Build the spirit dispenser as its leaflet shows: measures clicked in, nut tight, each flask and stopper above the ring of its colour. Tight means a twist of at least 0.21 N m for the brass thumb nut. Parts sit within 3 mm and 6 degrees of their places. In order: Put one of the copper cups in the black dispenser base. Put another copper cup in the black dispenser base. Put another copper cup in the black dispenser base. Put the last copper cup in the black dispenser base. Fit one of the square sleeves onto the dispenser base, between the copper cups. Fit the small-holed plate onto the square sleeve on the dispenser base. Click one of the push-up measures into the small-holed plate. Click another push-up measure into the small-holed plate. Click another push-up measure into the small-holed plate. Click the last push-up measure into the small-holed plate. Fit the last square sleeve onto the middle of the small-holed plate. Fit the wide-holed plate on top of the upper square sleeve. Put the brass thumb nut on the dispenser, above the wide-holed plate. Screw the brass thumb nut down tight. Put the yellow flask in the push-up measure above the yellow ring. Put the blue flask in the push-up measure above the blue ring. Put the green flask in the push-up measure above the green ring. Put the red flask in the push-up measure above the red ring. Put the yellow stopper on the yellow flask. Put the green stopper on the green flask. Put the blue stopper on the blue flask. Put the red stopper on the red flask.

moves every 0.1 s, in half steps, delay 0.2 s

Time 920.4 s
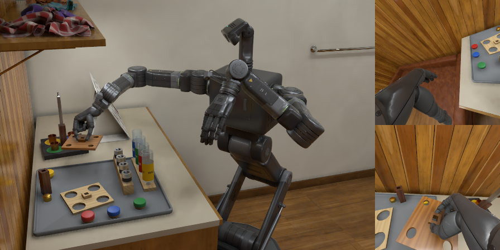C522 R388668638496589454400500509013t515527624i516566626m506544566r490540559l479540553e438630733 L523631558500600500558499581096t515512623i521394624m504394625r487393622l472396602e600627561

R456404553502542502500m500501498r499501499
R456408553502540502500
R454408553500540500500
R454410557500540500500t503522493r500501499l500501499
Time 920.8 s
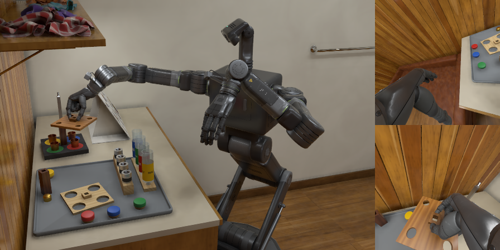C522 R379650648483589458407500537014t515527624i516566626m506545563r490541557l478541551e438625732 L523631558500600500558499581096t515512623i521394624m504394625r487393622l472396602e600627561

R453412559500542500500
R454420565502540502500
R452424569502540502500
R453438575500540502500e498470475
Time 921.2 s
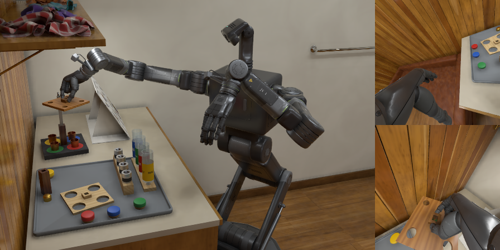C522 R368633660473589464421501561014t515527624i516566626m506545563r490542556l478542551e437621727 L523631558500600500558500581096t515512623i521394624m504394625r487393622l472396602e600627561

R451452583500542500500e503472484
R457476588502540500500
R463500585502538502500
R472520566502532502500
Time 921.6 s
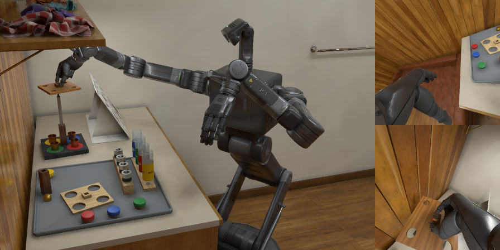C522 R358622676464589473441501580014t516527624i516566626m506545563r490542556l478542550e437616723 L523631558500600500558500581096t515512623i521394624m504394625r487393622l472396602e600627561

R485526542500524502500
R495520519500514500500
R503510509
R504500501502502500500
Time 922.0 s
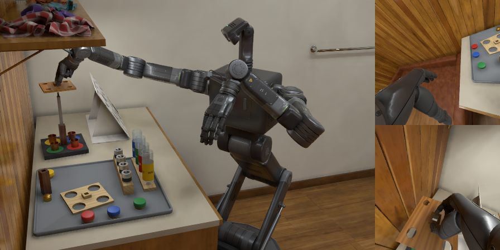C522 R352626688459589481458500591014t516527624i516566626m506545563r490542556l478542550e437616723 L523631558500600500558499581096t515512623i521394624m504394625r487393622l472396602e601627561

hold
Rt504521493i502479492r500501500
R504498501
hold
